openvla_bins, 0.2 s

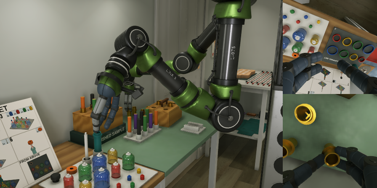R -70 82 1652, -2 99 15, -12 15 -98, 13, tips 0 -14 143, 12 16 146, -12 15 145. L -109 81 770, -28 92 27, -29 18 -94, 25, tips 0 21 145, 12 -21 146, -12 -20 146. Base. Camera 554, 0 -97 -25

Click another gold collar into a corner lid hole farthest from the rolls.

156 102 125 128 128 128 0 128 128 128 128 128 128 128 128 128 128 128 128 128 128 128 50 128 128 128 128 128 128 128 128 128 128 128 128
